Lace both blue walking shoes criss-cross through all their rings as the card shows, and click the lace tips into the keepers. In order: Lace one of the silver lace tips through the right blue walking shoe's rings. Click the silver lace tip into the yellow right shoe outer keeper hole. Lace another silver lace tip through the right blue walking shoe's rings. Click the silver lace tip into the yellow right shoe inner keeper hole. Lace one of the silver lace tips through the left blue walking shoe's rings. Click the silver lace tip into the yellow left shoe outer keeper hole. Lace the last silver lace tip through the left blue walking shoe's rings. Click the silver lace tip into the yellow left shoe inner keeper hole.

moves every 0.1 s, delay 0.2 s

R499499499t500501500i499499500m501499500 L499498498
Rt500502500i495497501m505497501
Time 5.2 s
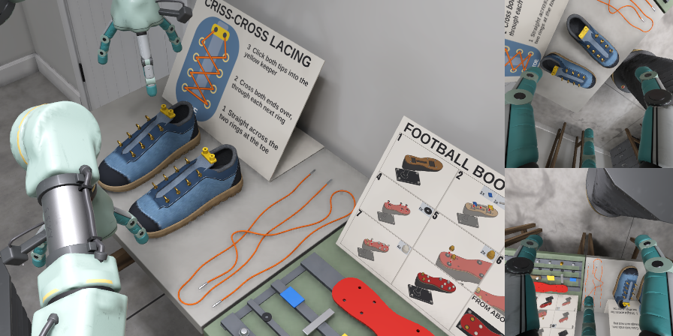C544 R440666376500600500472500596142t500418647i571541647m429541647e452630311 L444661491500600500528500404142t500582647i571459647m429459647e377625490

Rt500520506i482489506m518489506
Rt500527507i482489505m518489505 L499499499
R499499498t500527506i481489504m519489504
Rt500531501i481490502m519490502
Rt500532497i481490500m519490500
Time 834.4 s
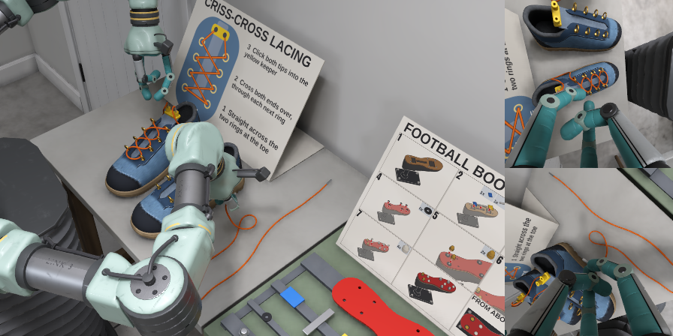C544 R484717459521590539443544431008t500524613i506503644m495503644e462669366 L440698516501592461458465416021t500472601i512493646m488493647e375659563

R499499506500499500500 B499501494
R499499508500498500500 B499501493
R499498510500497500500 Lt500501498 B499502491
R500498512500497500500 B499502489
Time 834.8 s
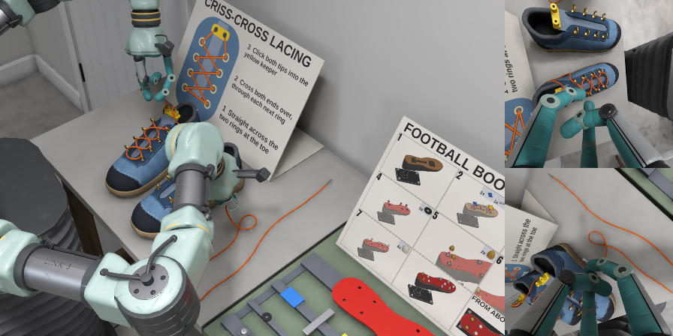C544 R484717458521590539442544431008t500524613i506503644m495503644e462668366 L441698515501592461457465417022t500471603i512493646m488493647e376659563

R500499514500497500500 B499502487
R500499516500497500500e506496516 B499503486
R500499517500496500500 B498503484
R499498519500496500500 Lt500499501 B498503482
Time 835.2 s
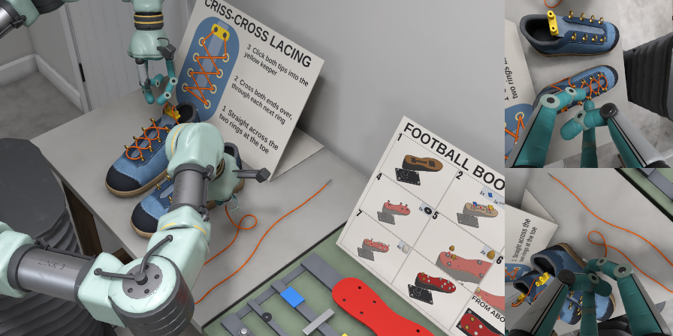C544 R484717458521590539442544431008t500524613i506503644m495503644e460668366 L442698512499592461454465418021t500472601i512493646m488493647e379659563

R499498520500495500500 Lt500499502 B498503481
R500499522500495500500 B498504480
R501498524500495499500 B498504479
R501498525500495499500 B498504478
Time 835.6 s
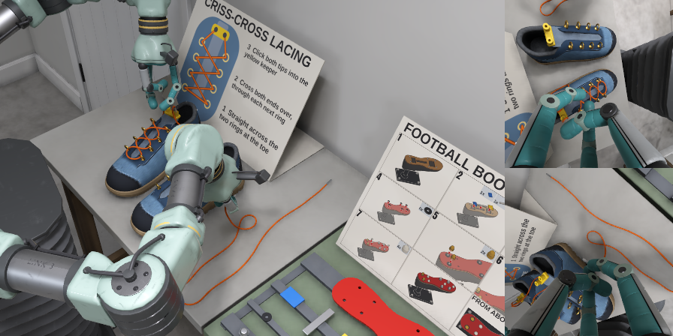C544 R483717457521590539442543431008t500524613i506503644m495503644e457667366 L445698508497592461450465421022t500472602i512493646m488493647e384659561

R501498526501494499500 Lt500500498 B498504477
R500499526501494500500 Lt500501498 B498504476
R500499526500494500500 B498504476
R500499527500494500500 B498504476
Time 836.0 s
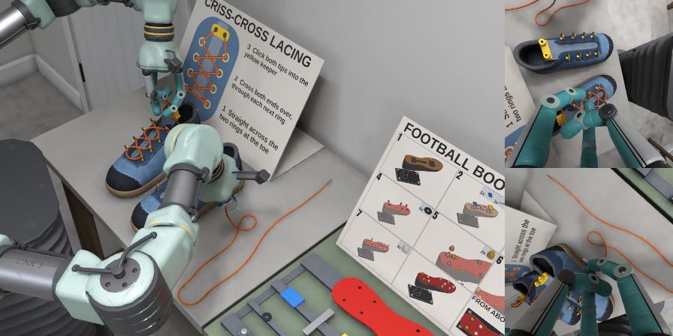C544 R484717457522590539442544431008t500524613i506503644m495503644e453666366 L447698502495592461444465425022t500471601i512493646m488493647e390659559

R501498528500494500500 B498505475
R501498528500494500500 Lt500499501 B498505475
R500498528500494500500 Lt500499502 B497505475
R500498528500494499500 B497504476
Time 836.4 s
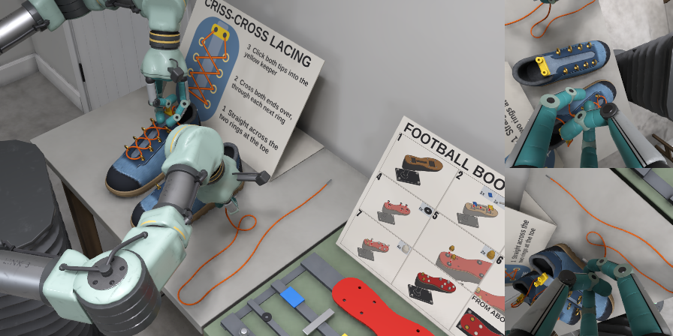C544 R484717457521590539441544432008t500524613i506503644m495503644e449666367 L449698495492592462439465429021t500472601i512493646m488493647e396659557

R500498527500494499500 B498504476
R501498526500494500500 B498504477
R502499526500494500500 Lt500501499 B498504477
R501499525500494500500 Lt500501498 B498504478
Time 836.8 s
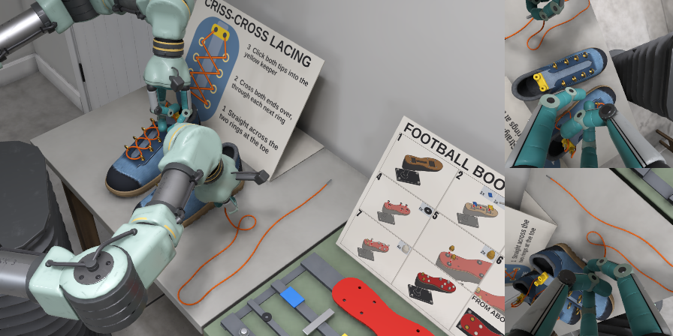C544 R484716457522590538442544432008t500524613i506503644m495503644e444666369 L451698488489592463434465433022t500471603i512493646m488493647e402659553

R500498524501494499500 B498504479
R500499523501495500500 B498504480
R500498522500495500500 B498503481
R500499520500496500500 Lt500499501 B498503482
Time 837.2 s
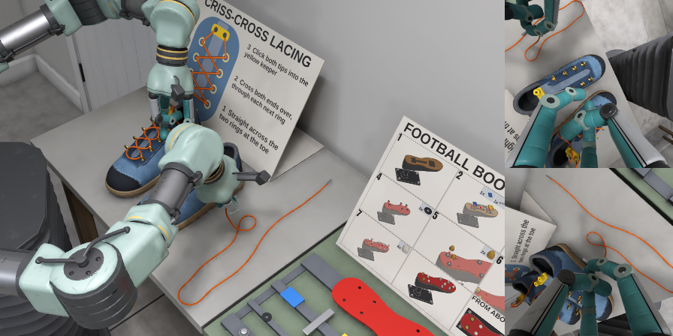C544 R484717457522590539442544431008t500524613i506503644m495503644e440666370 L452698482487592463430465438021t500472601i512493646m488493647e408659550

R501499518500496500500 Lt500499502 B499503484
R500499517500496500500 B499503485
R500499515 B499502487
R499498513500497499500 B499502489
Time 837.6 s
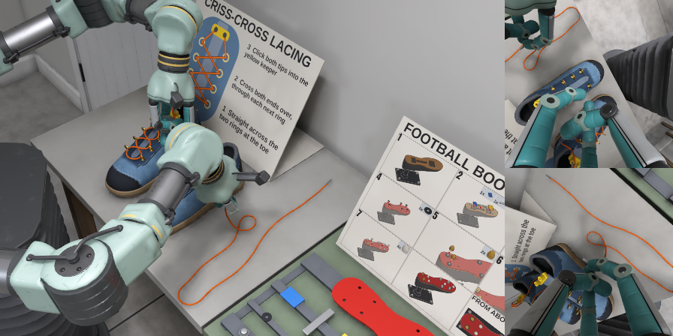C544 R484717457521590539442544432008t500524613i506503644m495503644e437666372 L452698477485592464427465441022t500471602i512493646m488493647e412659547

R500498510 Lt500501498 B499502491
R500498509500498499500 B499501492
R499499508500498500500 B499501494
R499499505 B500501496
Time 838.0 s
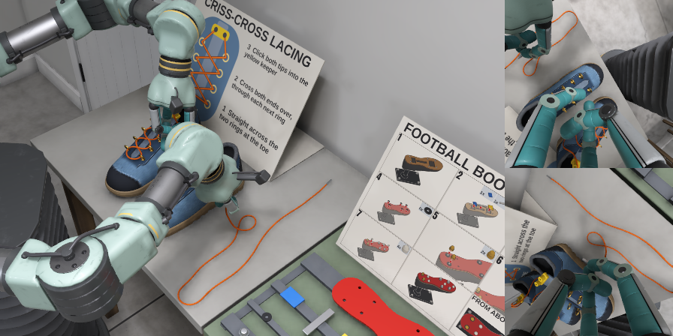C544 R484717457522590539442544431008t500524613i506503644m495503644e435666373 L453698474484592465425465444022t500472602i512493646m488493647e415659545

hold
Lt500499501
Lt500499502
hold
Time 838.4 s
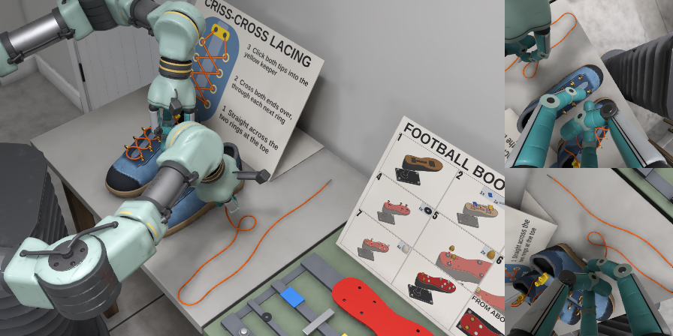C544 R484717457522590539442544431008t500524613i506503644m495503644e435666374 L453698473483592465424465445021t500472601i512493646m488493647e416659545

hold
R499498500
Lt500501498
hold
